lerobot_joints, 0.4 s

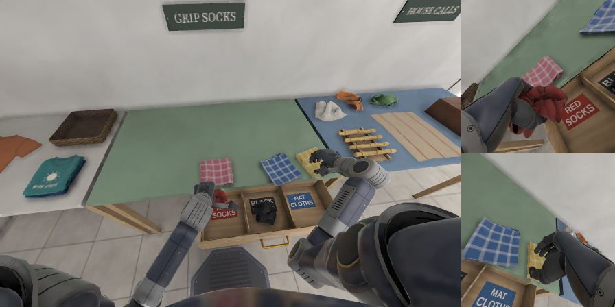R joints 44 10 3 108 30 -82 -38, 428 -414 932, 17 -1 -98, 98 -5 17, 31, tips 15 23 124, 21 70 126, 4 70 125, -13 70 122, -27 72 109. L joints -21 -10 -19 116 -26 -73 34, 363 41 871, 5 0 -100, -100 8 -5, 18, tips 15 -24 125, 21 -57 126, 4 -57 126, -13 -51 122, -28 -51 109. Torso joints 637. Base. Camera 107 -10 1491, 61 -7 -79, -12 -99 0
{"right_j1.pos": 43.8, "right_j2.pos": 10.2, "right_j3.pos": 3.2, "right_j4.pos": 107.8, "right_j5.pos": 30.4, "right_j6.pos": -81.7, "right_j7.pos": -38.4, "right_grip.pos": 33, "right_thumb_x.pos": 15.5, "right_thumb_y.pos": 23.4, "right_thumb_z.pos": 124.1, "right_index_x.pos": 20.7, "right_index_y.pos": 69.5, "right_index_z.pos": 125.6, "right_middle_x.pos": 3.9, "right_middle_y.pos": 70.1, "right_middle_z.pos": 125.5, "right_ring_x.pos": -12.6, "right_ring_y.pos": 70.2, "right_ring_z.pos": 121.6, "right_little_x.pos": -27.4, "right_little_y.pos": 72.4, "right_little_z.pos": 109.3, "left_j1.pos": -20.6, "left_j2.pos": -9.6, "left_j3.pos": -19.1, "left_j4.pos": 116.1, "left_j5.pos": -25.5, "left_j6.pos": -73.3, "left_j7.pos": 34.0, "left_grip.pos": 18, "left_thumb_x.pos": 15.2, "left_thumb_y.pos": -24.3, "left_thumb_z.pos": 124.8, "left_index_x.pos": 21.0, "left_index_y.pos": -57.1, "left_index_z.pos": 126.0, "left_middle_x.pos": 3.6, "left_middle_y.pos": -56.8, "left_middle_z.pos": 125.6, "left_ring_x.pos": -13.1, "left_ring_y.pos": -51.3, "left_ring_z.pos": 122.3, "left_little_x.pos": -27.9, "left_little_y.pos": -50.9, "left_little_z.pos": 109.4, "t1.pos": 637.0, "forward.pos": 0.0, "left.pos": 0.0, "turn_left.pos": 0.0}

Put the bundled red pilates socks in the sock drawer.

{"right_j1.pos": 43.8, "right_j2.pos": 10.2, "right_j3.pos": 3.2, "right_j4.pos": 107.8, "right_j5.pos": 30.4, "right_j6.pos": -81.7, "right_j7.pos": -38.4, "right_grip.pos": 33, "right_thumb_x.pos": 15.5, "right_thumb_y.pos": 23.5, "right_thumb_z.pos": 124.1, "right_index_x.pos": 20.6, "right_index_y.pos": 69.5, "right_index_z.pos": 125.6, "right_middle_x.pos": 3.9, "right_middle_y.pos": 69.6, "right_middle_z.pos": 125.5, "right_ring_x.pos": -12.5, "right_ring_y.pos": 69.9, "right_ring_z.pos": 121.6, "right_little_x.pos": -27.5, "right_little_y.pos": 72.5, "right_little_z.pos": 109.4, "left_j1.pos": -23.3, "left_j2.pos": -9.9, "left_j3.pos": -23.8, "left_j4.pos": 108.7, "left_j5.pos": -30.8, "left_j6.pos": -70.5, "left_j7.pos": 45.0, "left_grip.pos": 3, "left_thumb_x.pos": 15.0, "left_thumb_y.pos": -29.5, "left_thumb_z.pos": 123.9, "left_index_x.pos": 20.4, "left_index_y.pos": -53.9, "left_index_z.pos": 125.0, "left_middle_x.pos": 3.8, "left_middle_y.pos": -55.4, "left_middle_z.pos": 125.3, "left_ring_x.pos": -12.4, "left_ring_y.pos": -50.3, "left_ring_z.pos": 122.0, "left_little_x.pos": -27.8, "left_little_y.pos": -51.3, "left_little_z.pos": 108.7, "t1.pos": 637.0, "forward.pos": 0.1, "left.pos": 0.0, "turn_left.pos": 0.0}
